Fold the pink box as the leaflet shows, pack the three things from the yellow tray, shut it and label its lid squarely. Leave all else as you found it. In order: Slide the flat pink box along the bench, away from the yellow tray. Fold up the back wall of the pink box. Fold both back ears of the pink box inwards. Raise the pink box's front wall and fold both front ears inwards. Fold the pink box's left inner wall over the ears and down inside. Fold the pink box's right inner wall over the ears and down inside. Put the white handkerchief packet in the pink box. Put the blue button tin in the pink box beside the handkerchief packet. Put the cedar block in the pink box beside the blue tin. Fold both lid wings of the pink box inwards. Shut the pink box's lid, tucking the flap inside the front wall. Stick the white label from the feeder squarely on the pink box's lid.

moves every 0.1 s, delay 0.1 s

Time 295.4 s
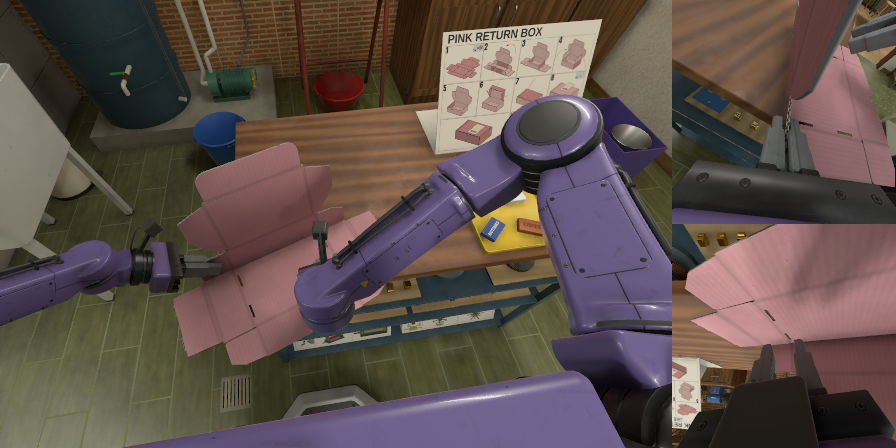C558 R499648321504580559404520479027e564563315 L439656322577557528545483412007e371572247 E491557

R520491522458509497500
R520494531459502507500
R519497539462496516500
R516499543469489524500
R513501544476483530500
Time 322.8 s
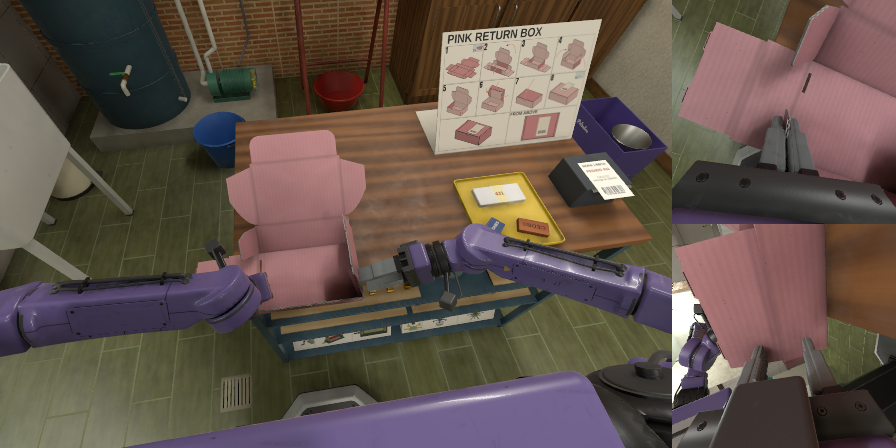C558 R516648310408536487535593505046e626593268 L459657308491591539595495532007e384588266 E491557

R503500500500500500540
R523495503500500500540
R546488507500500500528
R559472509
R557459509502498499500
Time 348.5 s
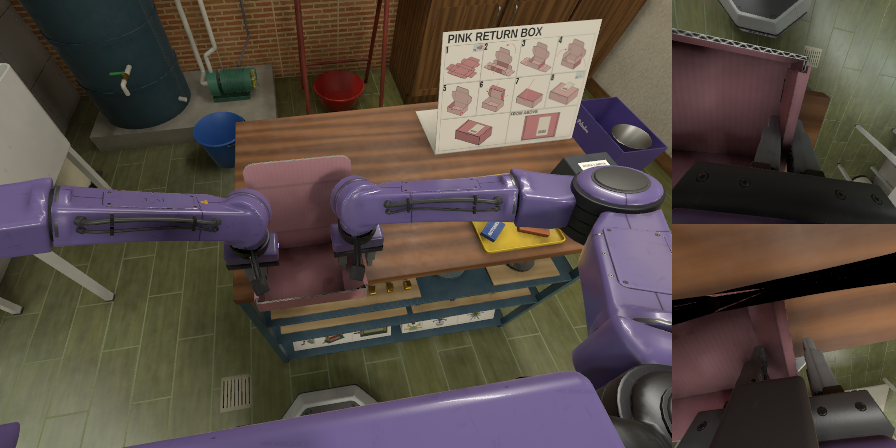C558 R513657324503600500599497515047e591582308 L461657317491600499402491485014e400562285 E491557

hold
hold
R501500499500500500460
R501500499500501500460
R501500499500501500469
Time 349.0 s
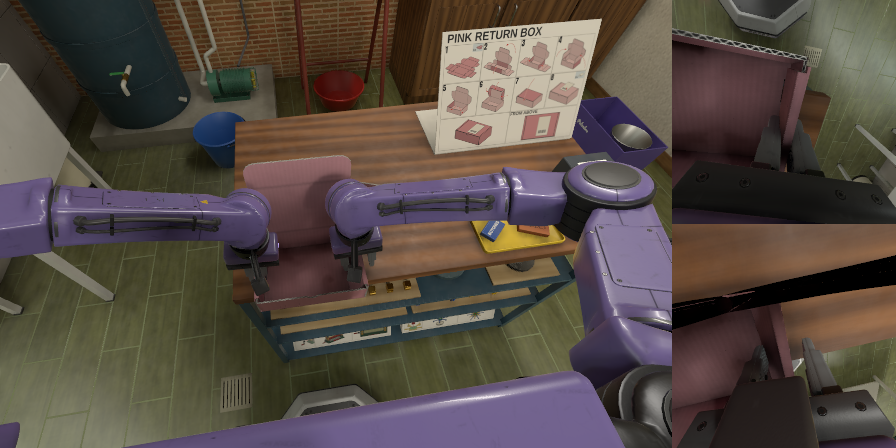C558 R515658324510599502598490514031e589582309 L461657317491600499402491485014e400562285 E491557

R501501499
hold
hold
hold
hold
R496501516e490504503 L497499516
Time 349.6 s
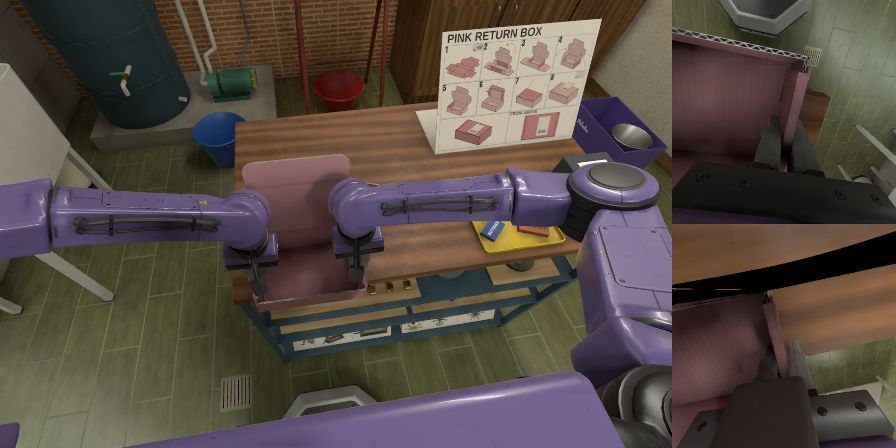C558 R515658324508600501599491514015e590582308 L460657317491600499401491486014e400562285 E491557

R493501532e485504505 L494499532500499501500
R490501547500499498500e476504508 L491499547
R489501552e472503509 L491500551500498501500
R489501552e471504508 L491499552
R490502552 L491499551
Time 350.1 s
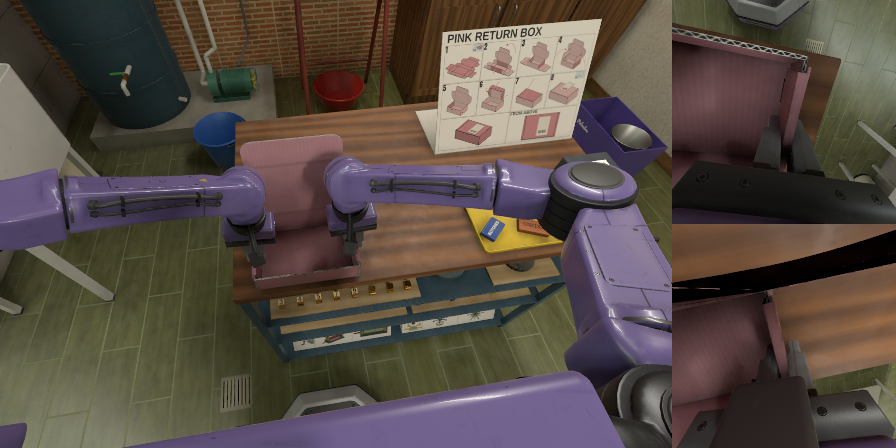C558 R512658339508600501599492515015e585583310 L457657331491600498402491485014e402564287 E491557

R490502551501499498500 L491498551e521511512
R490502549 L492499548e522512512
R493504535 L494502535501499501500
R496507519 L497504520
R499511505 L500508507
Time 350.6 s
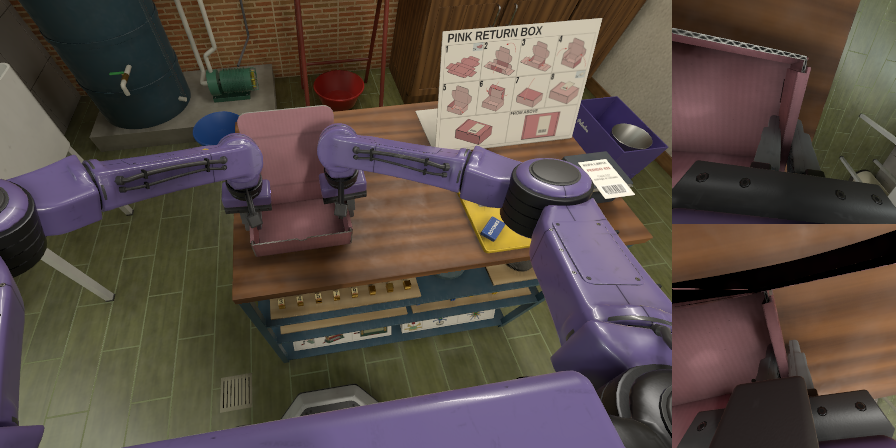C558 R508658357508600501598492516015e573585313 L454657348491600498402491484014e409568291 E491557

R500515501 L501510502
R500516500 L502511501
hold
hold
R500513500
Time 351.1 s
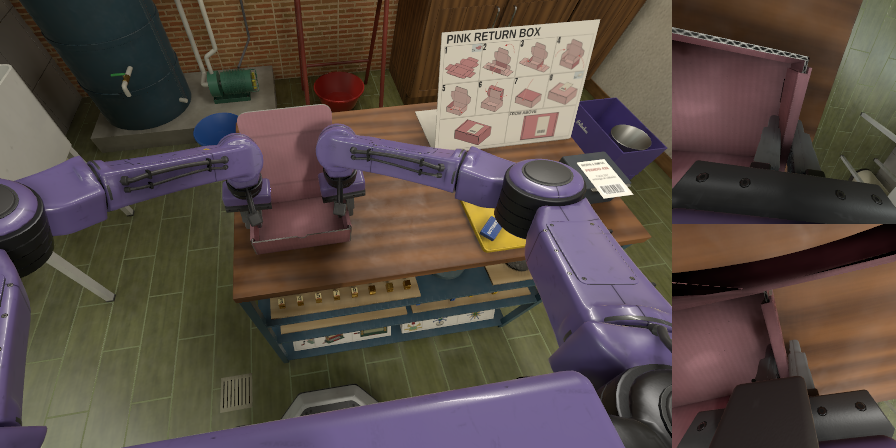C557 R508659360509600503598491516016e571585314 L453658351491600499402491484015e411570293 E491557

hold
R500511500499500499510 L502510501499500501510
R499505500498500504509 L503506502500500496500
R498491501498500508500 L503496503501500491500
R497460500498499509500e519486499 L501465501e479486489
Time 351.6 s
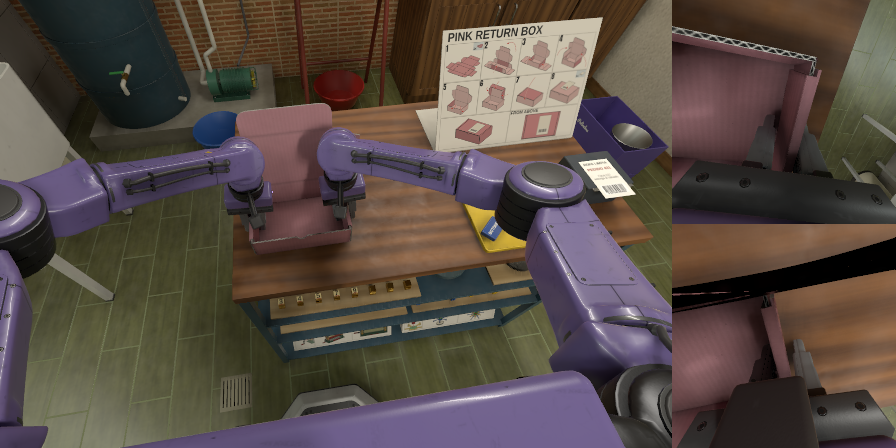C558 R508661358506600501599493516024e572586312 L454660350493600499402493484025e411570290 E491557

R499441497e516477501 L500444497501500494500e481476489
R504448499 L495449497
R509472501 L491472498
R509498503 L491498500
R505511502 L495511501
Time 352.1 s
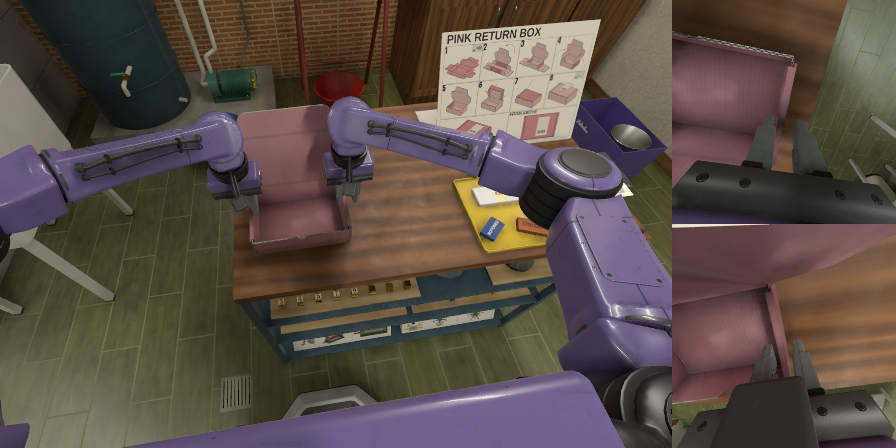C558 R509645359500600500599500517024e578580313 L453645350500600500401500484025e403564288 E491557

R501517500 L498516500
R500517499 L500517499
R500515499 L500514499
hold
R501515499499500499500
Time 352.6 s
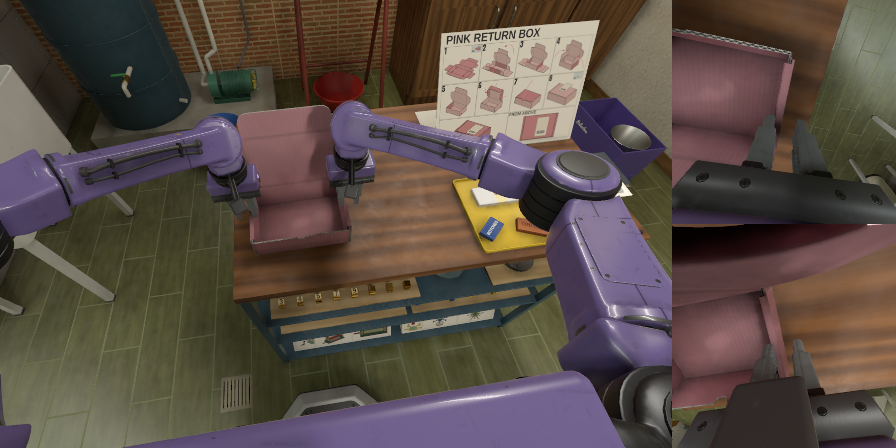C557 R509647360499600501599501517024e578581314 L452648351501600501401501484024e403565289 E491557

R501514499
hold
hold
hold
hold
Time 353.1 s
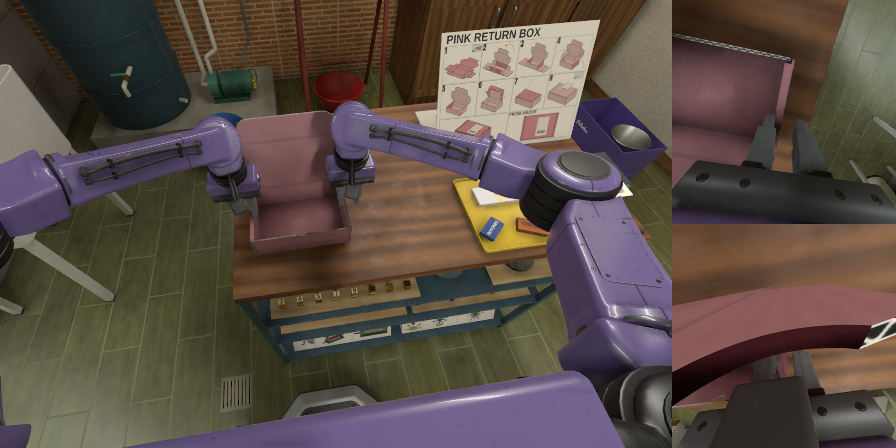C558 R509647360499600501599501516024e579581314 L452648351501600501401501484024e403565289 E491557

R501499499499500498540e500501500 L499497499
R505486499499500498540e505494500 L499483497497500502500
R525479501499501499540e523491495 L498473486485498503500
R550477503500504500521e541487489 L498465474473495505500
R570483505500513500500e552489482 L496466465463490506500
R578490507500522500500e551491479 L496466466461486506500
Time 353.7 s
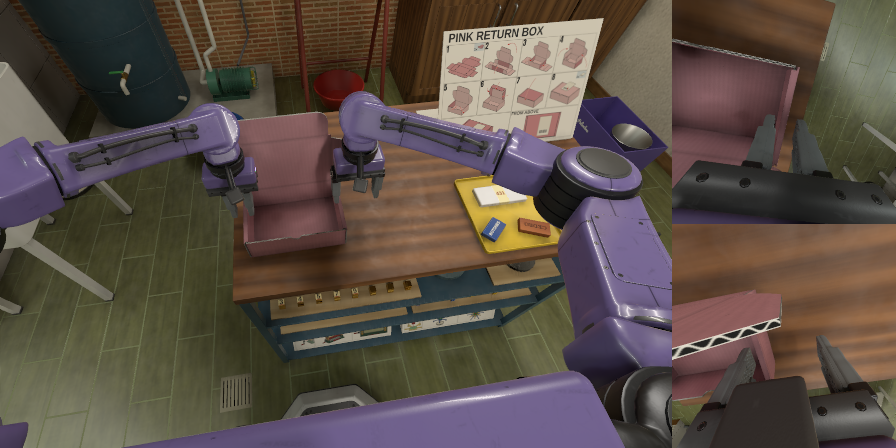C558 R514643359500600500599500516079e585578310 L452642347499600493402498482025e406561287 E491557

R578494511499532500500e546493477 L492467473462480505500
R575497513499537500500 L488469479465475504500
R573497513499540499500 L484470485469470504500
R573497513500540499500e531493478 L483472490473466504500
R573497513500541499500e527494479 L483474496478463504500
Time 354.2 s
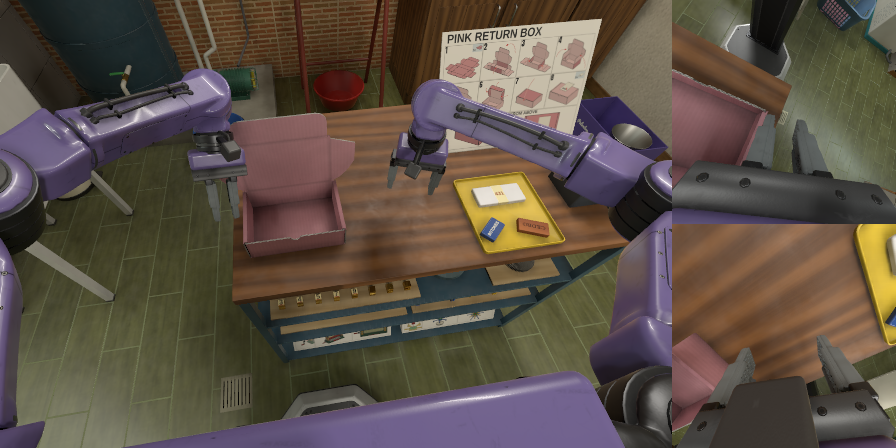C558 R548639363499600500596501473080e604575301 L447628335504580440411475461025e417559293 E491557

R574498513500541500500e524497480 L482478502481461504500
R573499513500541500500e520497482 L481481508484460503500
R574502513500540500500e516499485 L481484514487459503500
R572511513500540499500 L481486519491458502500
R571520513500539499500 L481489524494457502500
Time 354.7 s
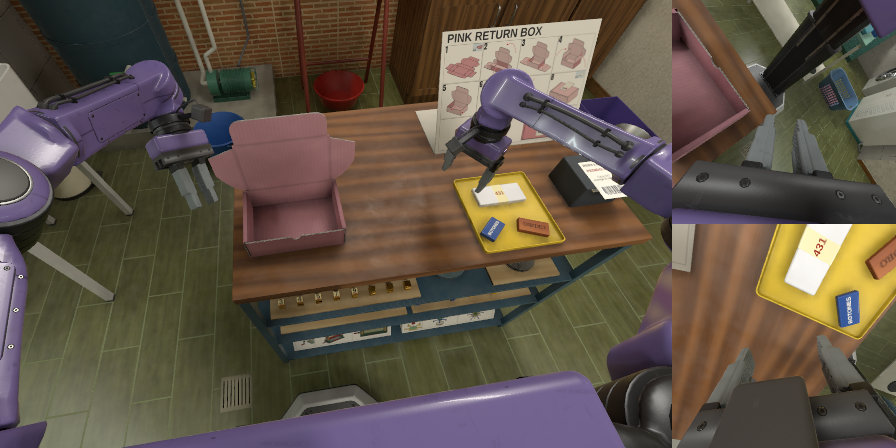C558 R579638369499600500564500423080e614573293 L440619336538563432444457429025e415561293 E491557

R567533512500537499500 L481493530498457501500
R560539510500533500500 L483496537502457501500
R541532507500522500500 L487502546510459500500e473491485
R521518504501512499500 L492507554518464501500
R506506501501503499500 L502515557529476503500
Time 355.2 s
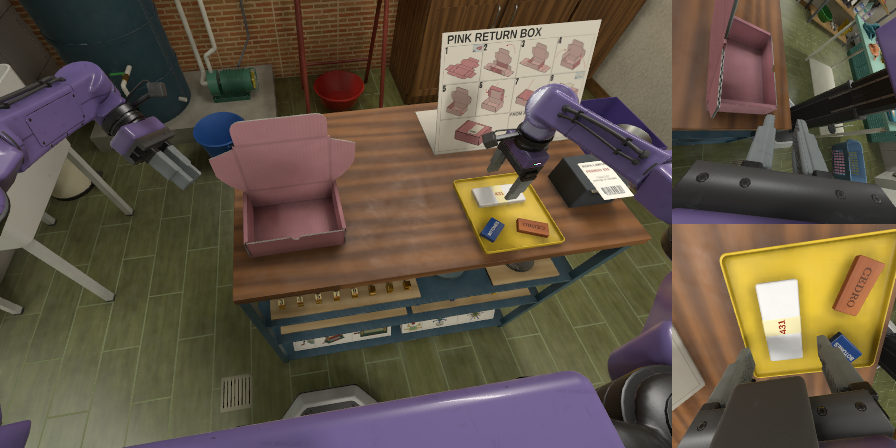C558 R606651373499600499518499402080e614576292 L433616349570562465496454411025e405560288 E491557

L511518555534489505500
R499500500 L513515539528497506500
L509509522
hold
hold
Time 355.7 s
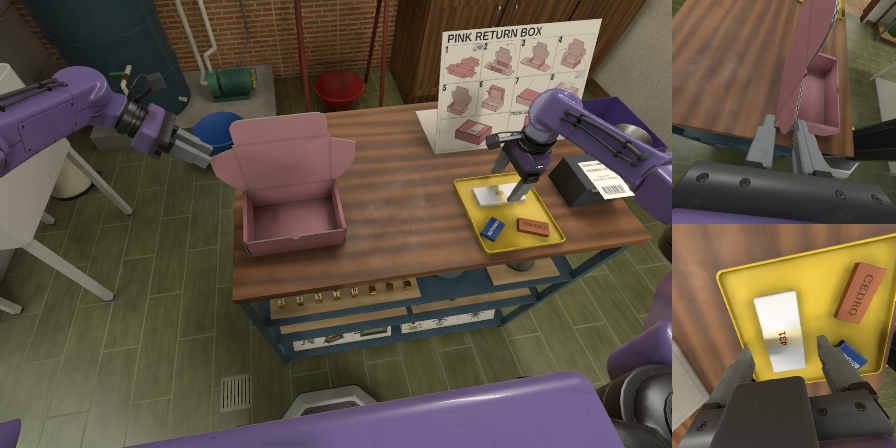C558 R607652374500600500516500401080e614576293 L436621368571570503516487402025e403557286 E491557

hold
hold
hold
L501500499
L501499499
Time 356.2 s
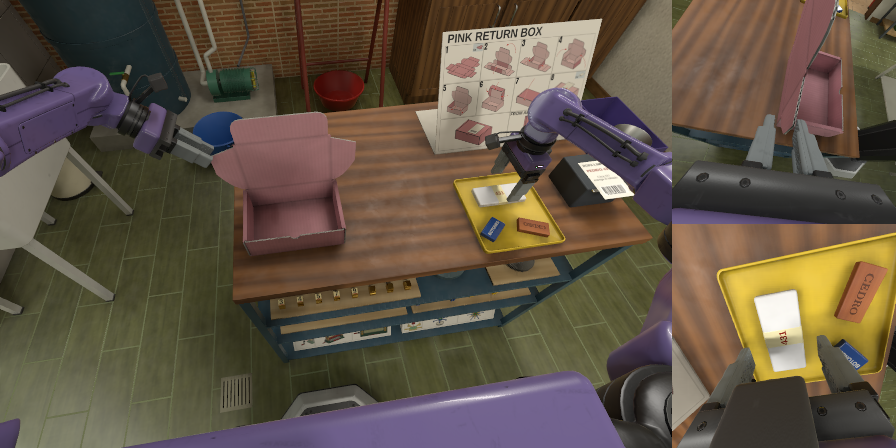C558 R607652374500600500516500401080e614576293 L436621369571571505517490402025e403557286 E491557

L501499498
hold
hold
hold
R501514500
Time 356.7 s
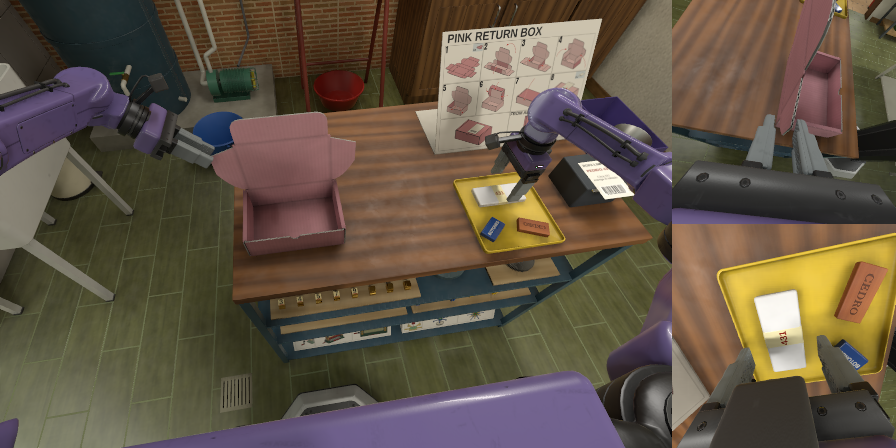C558 R607652374500600500516500401080e614576293 L436621368571571505517490402025e403556286 E491557

R501527500
R501533500
R500527501
R500515501
hold
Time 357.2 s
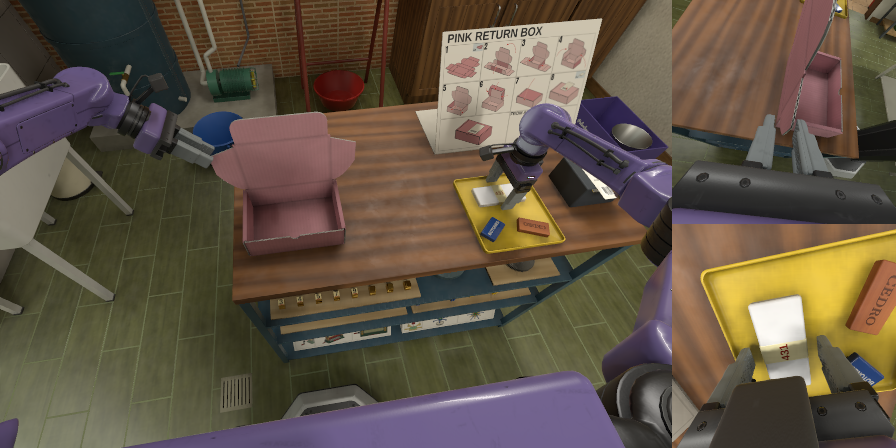C558 R607661374500600500516500401080e612579294 L436621368571571505517490402025e403556286 E491557

hold
hold
hold
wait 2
R500500500500500500460
R500500499500500500460
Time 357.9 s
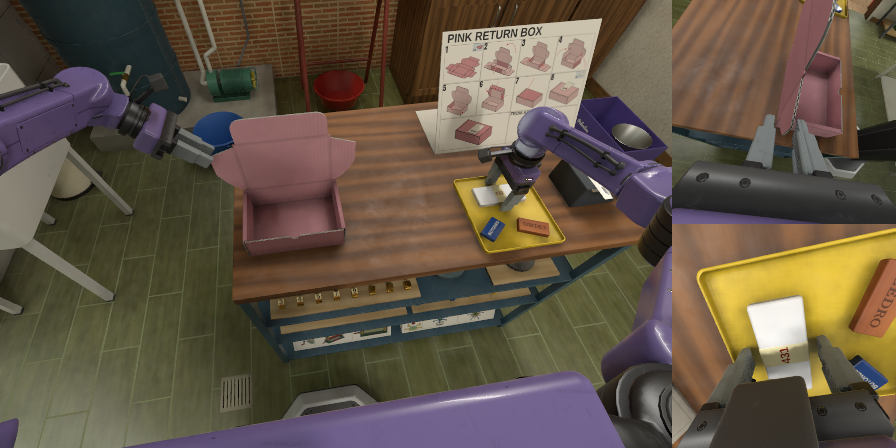C558 R607662374500600500516500401080e611580295 L436621368571571505517490402025e403556286 E491557

R500500500500500500460
R500500500500500500490e500504499
R499486500500500500490
R498462499500499500490
R486445497500492500500
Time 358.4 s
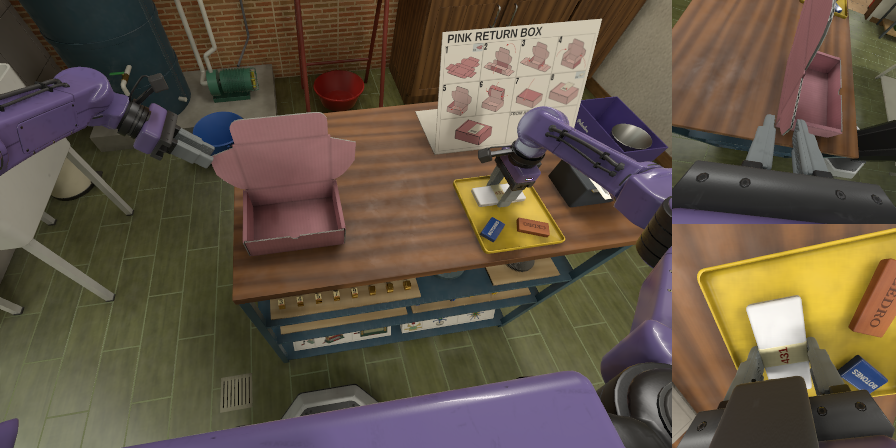C558 R607662374500600500516500401055e612581294 L436621368571571505516490402025e403556286 E491557

R466444492500481500500
R445459487500470500500e507489494
R431475484499463500500
R424487483499459500500
R422493482499458500500
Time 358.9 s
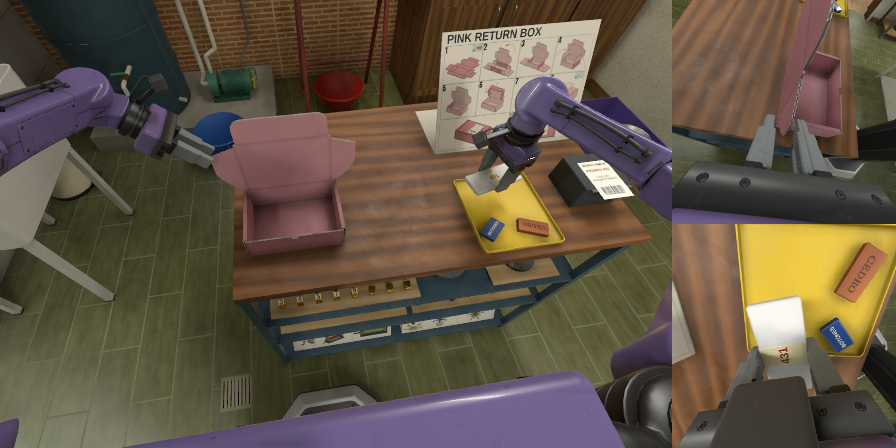C558 R593643371501600501542501409055e616574291 L436621368571571505516490402025e403556286 E491557

R422495482499457501500e486501514
R422495481499457501500e482503517
R422494482499457501500e478506519
R422494482500457500500e473504522
R422495482500458500500e469504523
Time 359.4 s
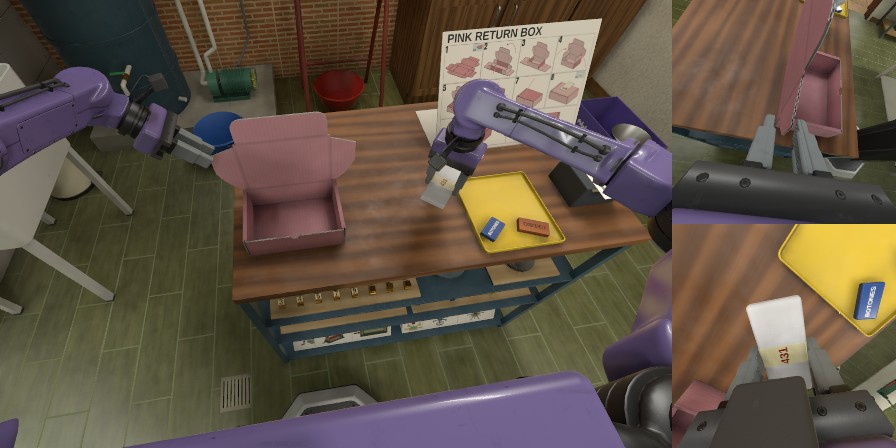C558 R560640364500600500587500451055e610574297 L436621368571571505516490402025e403556286 E491557

R422495482500459500500e466503523
R422495483500464500500e460504524
R422496485500471501500e455502524
R422497488500480501500e449503523
R422499491500488501500e443503521
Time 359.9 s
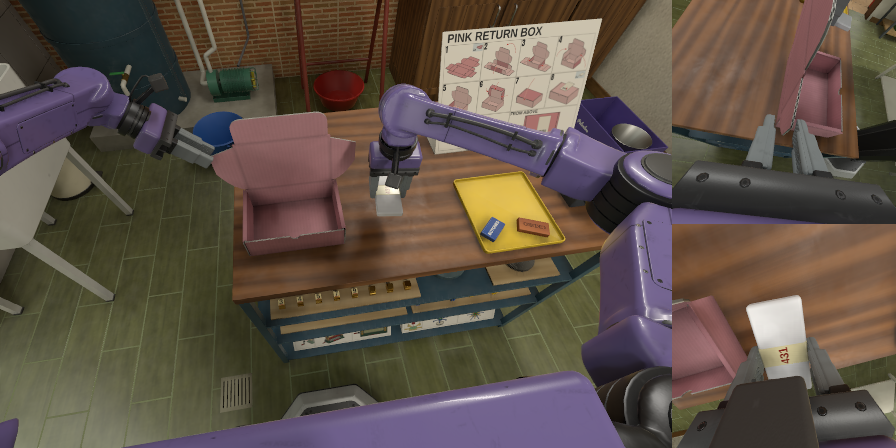C558 R528638357500600500600500505055e595575307 L436621368571571505517490402025e403556286 E491557

R421500492e438502518
R421500493e434500514
R421500493e430502509
R421500493e428501503
R421504493e425502496
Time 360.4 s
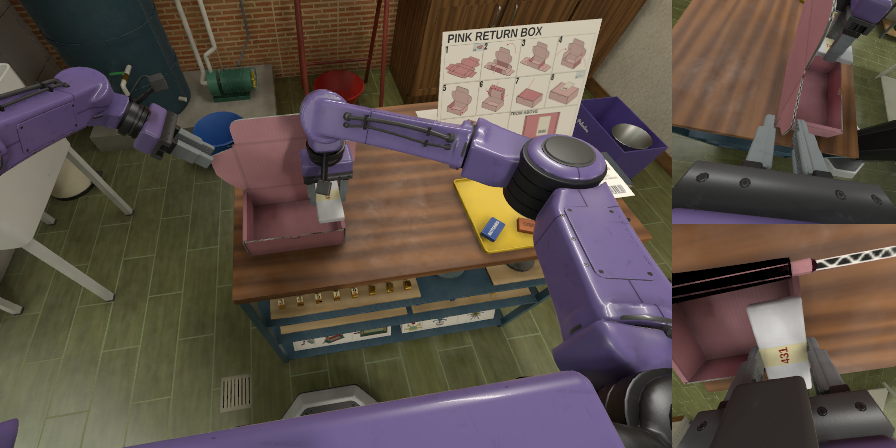C558 R495638353500600499599500516055e568576315 L436621368571571505517490402025e403556286 E491557

R423510492e422505489 L500500500
R437512493e433507486
R461509495e458506489
hold
hold
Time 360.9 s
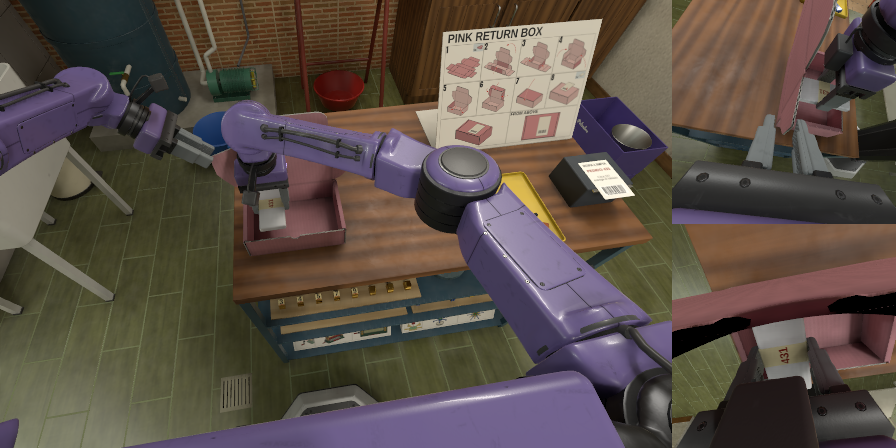C558 R466641350501600499599500516055e540578311 L436621368571571505517490402025e404556286 E491557

hold
hold
hold
R500517501
R501534501
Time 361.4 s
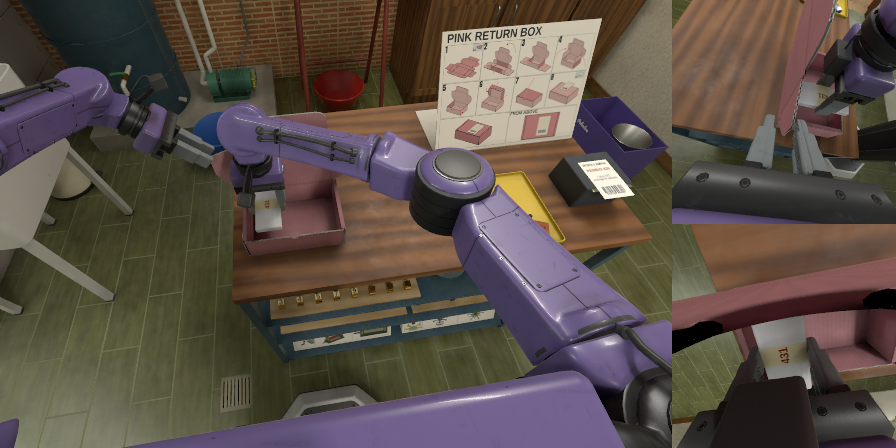C558 R465641350500600500599500515055e539578311 L436621368571571505516490402025e403556286 E491557

R501549501
R500550501e489526490
R499540504
R499529506
R500515505
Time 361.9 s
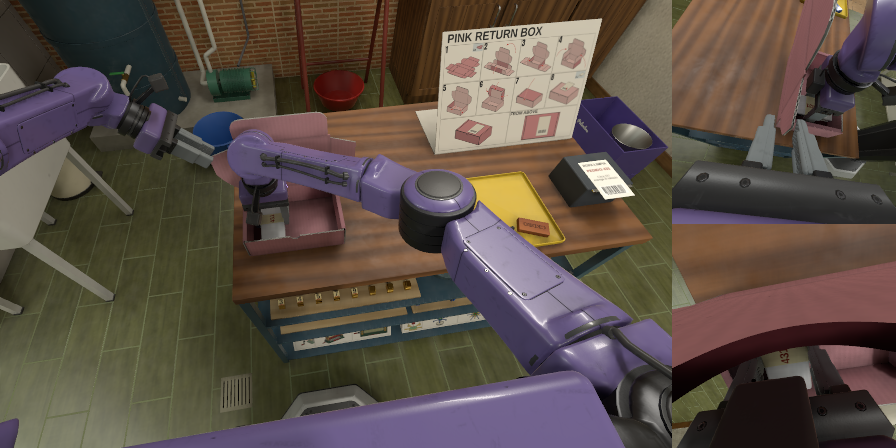C558 R465658351500600499599500515055e535586307 L436621368571571505517490402025e403556286 E491557

hold
hold
R500500500
hold
hold
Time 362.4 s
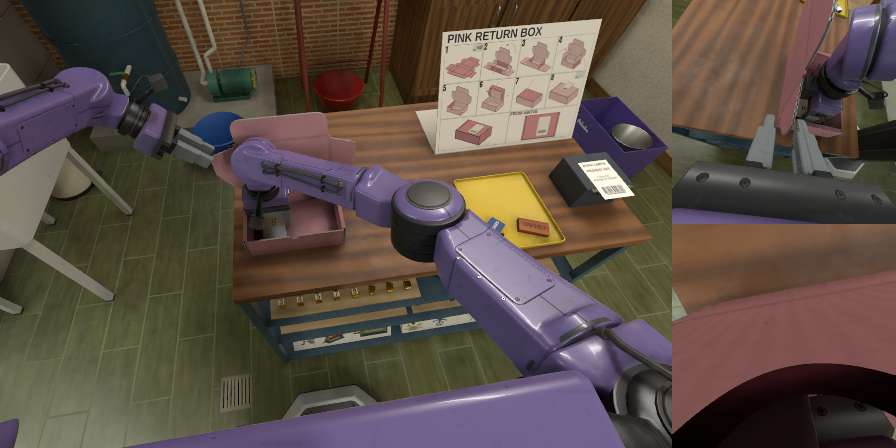C558 R465662352500600500599500515055e533588306 L436621368571571505516490402025e403556286 E491557

R500500500500500500510
R500500500500500500509
hold
hold
R500495500
R500472500
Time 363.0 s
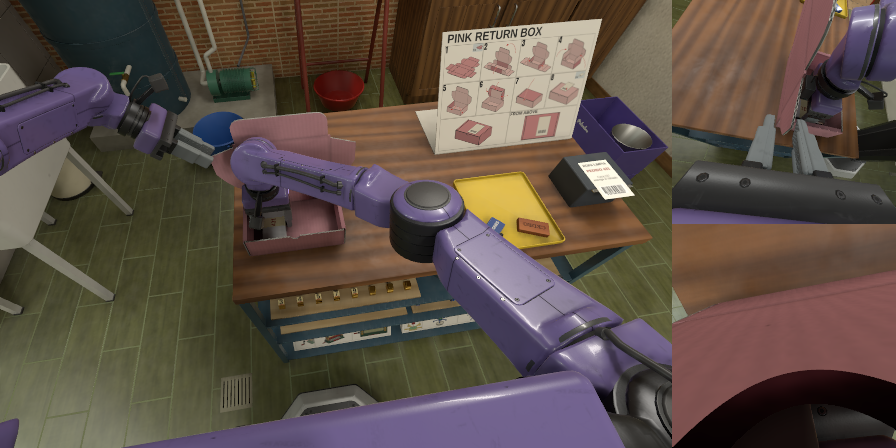C558 R465662352500600500599500515064e532588306 L436621368571571505516490402025e403556286 E491557

R503446500
R514430502e531469519
R530433503e543471520
R553454505e560481519
R571476507e572488515
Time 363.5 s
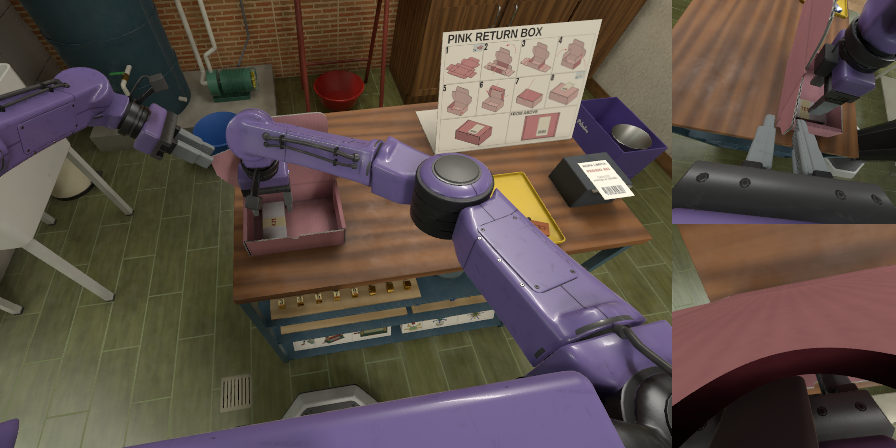C558 R468643353499600501599501515064e542579311 L436621368571571505516490402025e403556286 E491557

R583492508e579495508
R587497508499501499500e578499500
R588498507499503499500e578497492
R588498504499506499500e574498486
R588499500499512499500e572495480
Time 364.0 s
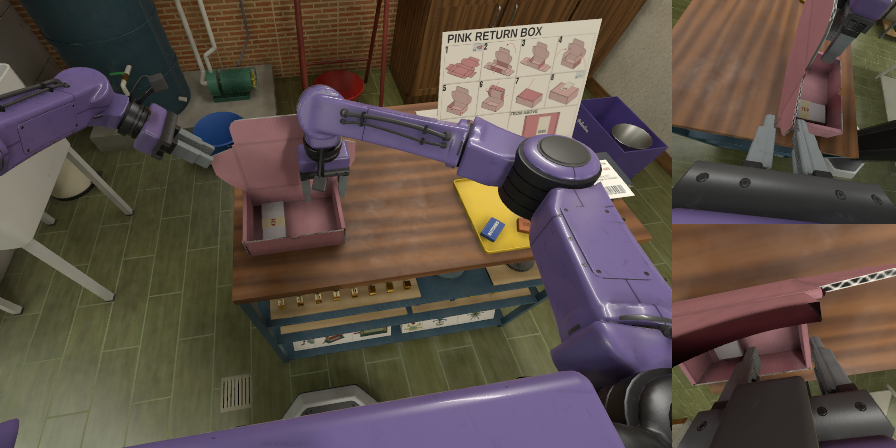C558 R500637356499600501599501514064e573576314 L436621368571571505516490402025e403556286 E491557

R587499496499518499500e569496474
R587501493499522499500e568495467
R587500491499524500500e563495463
R587501491499524500500e558496459
R587500491499524500500e553496455
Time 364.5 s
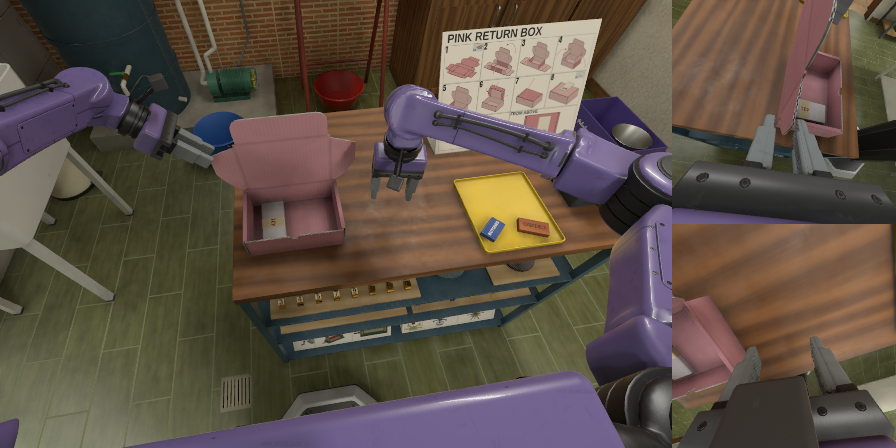C558 R536636354500600501600500491064e602574303 L436621368571571505516490402025e403556286 E491557

R587502491499524499500e546495455
R587504491499525499500e542495452
R585513491499524499500
R582522491500523500500
R577536492500521499500
